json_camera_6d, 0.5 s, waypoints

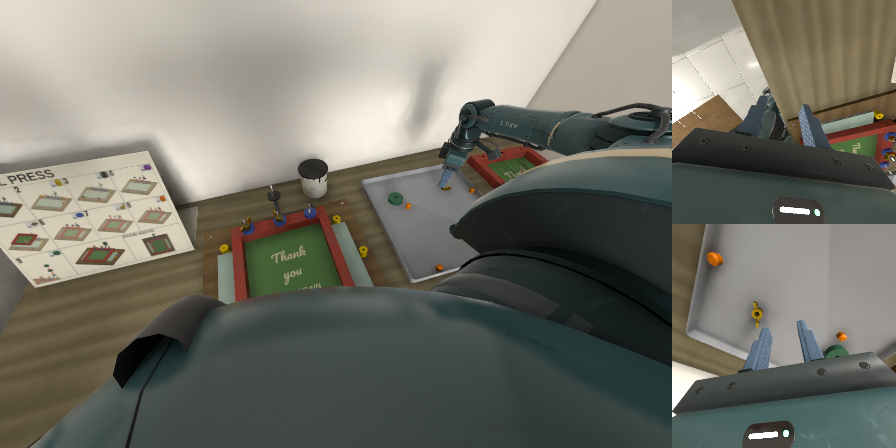R 347 -143 717, 1 60 80, -48 70 -53, 36. L -449 203 258, 0 61 79, 24 -77 59, 45. Base. Head -31 53. Camera 1364, 0 -60 -80
{"right": {"position": [0.347, -0.143, 0.717], "rotation": [0.876, 0.381, -0.295, -0.482, 0.700, -0.527], "gripper": 0.036}, "left": {"position": [-0.449, 0.203, 0.258], "rotation": [-0.970, -0.191, 0.150, 0.243, -0.768, 0.592], "gripper": 0.045}, "base": [0.000, 0.000, 0.000], "head": [-0.540, 0.925]}

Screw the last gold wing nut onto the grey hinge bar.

{"right": {"position": [0.382, -0.149, 0.756], "rotation": [0.900, 0.346, -0.264, -0.435, 0.724, -0.536], "gripper": 0.036}, "left": {"position": [-0.449, 0.203, 0.258], "rotation": [-0.970, -0.191, 0.150, 0.243, -0.768, 0.592], "gripper": 0.045}, "base": [0.000, 0.000, 0.000], "head": [-0.539, 0.925]}
